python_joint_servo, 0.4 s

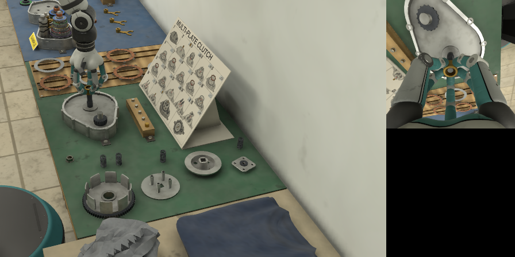R joints 20 21 131 1 28 -126, 428 -136 918, 1 0 -100, -26 97 0, 24, tips 0 -20 145, 19 -6 146, 12 15 146, -12 16 146, -19 -6 146. Torso joints 724. Base. Camera 136 -1661 1859, 33 74 -58, 93 -37 6
arm.servo_j([0.357, 0.368, 2.279, 0.010, 0.485, -2.199])
arm.gripper.move(0.024)
arm.move_thumb(0.000, -0.020, 0.145)
arm.move_index(0.019, -0.006, 0.146)
arm.move_middle(0.012, 0.015, 0.146)
arm.move_ring(-0.012, 0.016, 0.146)
arm.move_little(-0.019, -0.006, 0.146)
torso.move(0.724)
base.move(0.000, 0.000, 0.000)

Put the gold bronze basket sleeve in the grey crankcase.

arm.servo_j([0.359, 0.464, 2.269, 0.012, 0.399, -2.202])
arm.gripper.move(0.009)
arm.move_thumb(0.000, -0.012, 0.141)
arm.move_index(0.007, -0.004, 0.140)
arm.move_middle(0.004, 0.005, 0.139)
arm.move_ring(-0.004, 0.005, 0.139)
arm.move_little(-0.007, -0.002, 0.140)
